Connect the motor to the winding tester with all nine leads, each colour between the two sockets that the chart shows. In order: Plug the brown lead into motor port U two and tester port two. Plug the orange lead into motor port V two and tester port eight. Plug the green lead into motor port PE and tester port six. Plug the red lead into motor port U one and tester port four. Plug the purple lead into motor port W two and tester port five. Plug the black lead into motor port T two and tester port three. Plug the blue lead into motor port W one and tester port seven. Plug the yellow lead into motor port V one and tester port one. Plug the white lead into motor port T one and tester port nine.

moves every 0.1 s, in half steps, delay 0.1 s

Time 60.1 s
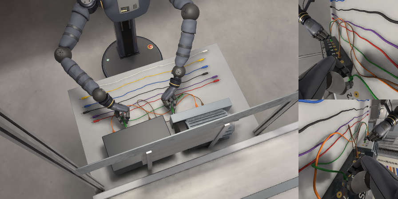C568 R453904379515566426594514532002t513535624i516558625m507544565r490542558l479541552e370859461 L520904400533566432594486532002t513465624i517442625m507455564r490457557l478459552e542821501

Lr500501502l500501502
hold
R502500501
R501500498 L500502500
R501500498 L500502500
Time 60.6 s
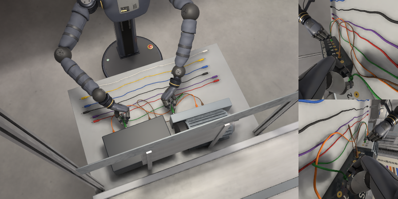C568 R453905379515566426594514532002t513535624i516558625m507544567r490541559l478540554e370859461 L520904400533566432594486532002t513466624i516442625m506456566r490459560l478460554e542821501

hold
hold
hold
R501508496496500499500 L499504496503500503500e495506496
R502518492492500498500 L501512490510496503500e492516493
R505518491494500498500 L504514489
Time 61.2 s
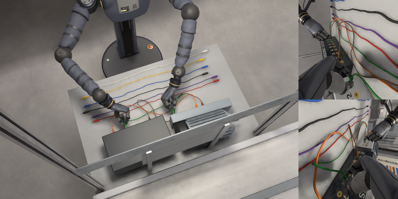C568 R453905378515565426594514532002t513535624i516558625m507544567r490541559l478540554e370859461 L520905399533566433594487532002t513466624i516442625m506456566r490459560l478460554e542822500

R505506491 L504506489
R504498493498500499500 L502502492
R504498495 L501498496
L501498498
R501500498
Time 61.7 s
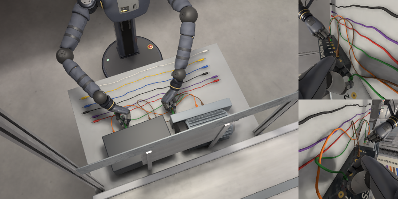C568 R454907376516563424594514531002t513535624i516558625m507544567r490541559l478540554e372861461 L520907397533569436593486533002t513466624i516442625m506456566r490459560l478460554e540825499

hold
L502500501
hold
hold
hold
